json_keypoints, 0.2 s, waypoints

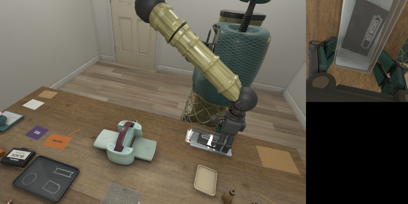R 597 -31 818, 0 0 -100, -100 6 0, 87. Camera 1115 -222 1370, -76 -19 -62, -29 96 5
{"arm": {"points": [597.1, -30.1, 938.3, 650.2, -34.0, 818.3, 543.8, -27.4, 818.4]}}

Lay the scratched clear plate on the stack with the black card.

{"arm": {"points": [596.1, -28.7, 928.2, 646.7, -32.0, 808.1, 545.0, -26.2, 808.3]}}
